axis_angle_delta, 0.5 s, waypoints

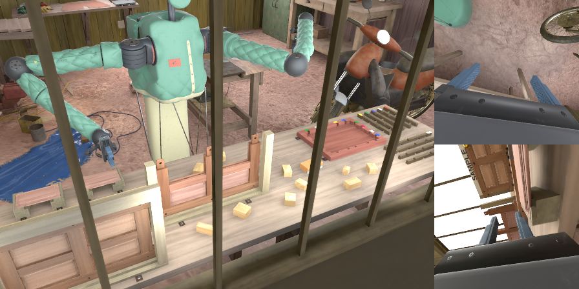R 493 -532 97, 100 -6 -2, -2 0 -100, 37. L 247 766 283, 0 0 -100, 0 100 0, 110. Base. Camera 1906 -811 1038, -73 43 -54, 51 86 0

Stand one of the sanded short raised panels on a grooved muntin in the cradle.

right position: -1.4 -7.2 -4.3; rotation: -0.02 -0.57 -0.82 1.9
left position: 0.0 0.0 0.0
base: 0.0 0.0 0.0
